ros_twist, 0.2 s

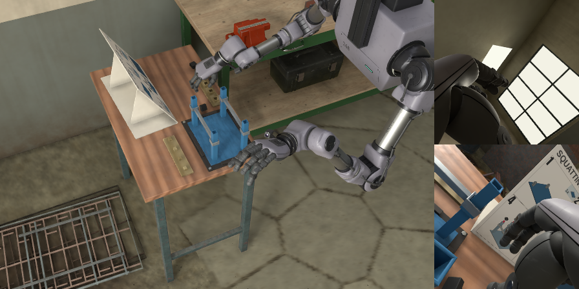R 422 -465 142, 13 -20 -97, 99 2 13, 47, tips 15 16 124, 23 78 125, 5 78 125, -11 40 66, -27 37 59. L 626 257 530, 83 35 -43, -44 -4 -90, 96, tips 15 12 123, 26 -105 124, 5 -106 125, -16 -106 122, -40 -102 103. Base. Camera 1026 931 1569, -28 -58 -76, -90 43 1

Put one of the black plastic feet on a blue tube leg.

right_twist: {linear: {x: -0.001, y: -0.005, z: -0.174}, angular: {x: -0.13, y: -0.06, z: -0.01}}
right_gripper: {position: 0.048}
right_thumb: {thumb_x: 0.000, thumb_y: 0.000, thumb_z: 0.000}
right_index: {index_x: 0.000, index_y: 0.000, index_z: 0.000}
right_middle: {middle_x: 0.000, middle_y: 0.000, middle_z: 0.000}
right_ring: {ring_x: 0.000, ring_y: 0.000, ring_z: 0.000}
right_little: {little_x: 0.000, little_y: 0.000, little_z: 0.000}
left_twist: {linear: {x: 0.000, y: 0.000, z: 0.000}, angular: {x: 0.00, y: 0.00, z: 0.00}}
left_gripper: {position: 0.096}
left_thumb: {thumb_x: 0.000, thumb_y: 0.000, thumb_z: 0.000}
left_index: {index_x: 0.000, index_y: 0.000, index_z: 0.000}
left_middle: {middle_x: 0.000, middle_y: 0.000, middle_z: 0.000}
left_ring: {ring_x: 0.000, ring_y: 0.000, ring_z: 0.000}
left_little: {little_x: 0.000, little_y: 0.000, little_z: 0.000}
cmd_vel: {linear: {x: 0.000, y: 0.000}, angular: {z: 0.00}}
